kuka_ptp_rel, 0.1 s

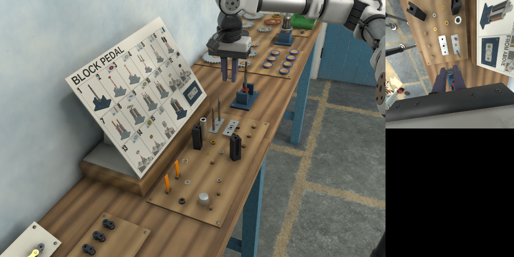R joints 77 92 -79 111 96 -100 -60, 666 -175 170, 0 0 -100, 100 7 0, 17. Torso joints 687. Camera 354 623 643, 39 -69 -61, -89 -45 -7

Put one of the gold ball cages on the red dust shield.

PTP_REL {A1 1.43, A2 0.66, A3 -0.27, A4 -2.38, A5 0.27, A6 0.28, A7 -3.25}
GRIP(14.4)
